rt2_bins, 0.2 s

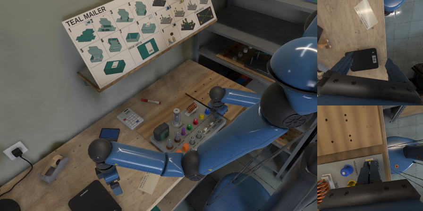R 354 -154 889, -4 -24 -97, -99 17 0, 8. L 500 495 1046, 0 0 -100, -86 50 0, 94. Base. Camera 85 670 1880, 44 -52 -73, -80 -59 -7

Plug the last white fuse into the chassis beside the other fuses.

0 128 128 124 128 128 129 255 128 128 128 128 128 128 0 128 128 128
